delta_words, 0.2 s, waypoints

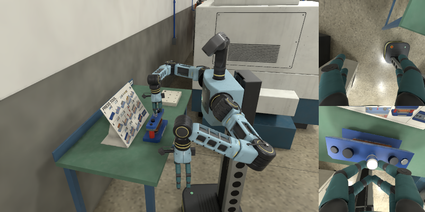R -26 709 1265, 9 100 2, 6 -2 100, 19, tips 19 -17 130, 19 18 131, -19 6 127, -19 -5 127. L 72 657 657, 0 100 0, -1 0 100, 112, tips 19 66 131, 19 -66 131, -19 -66 131, -19 66 131. Base. Camera 1738, -1 47 88, 100 3 0

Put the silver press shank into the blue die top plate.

R left 5 up 1 near 11 cw 38 close 15t500515494i500475488m500489494r500510494 L right 0 B500500500
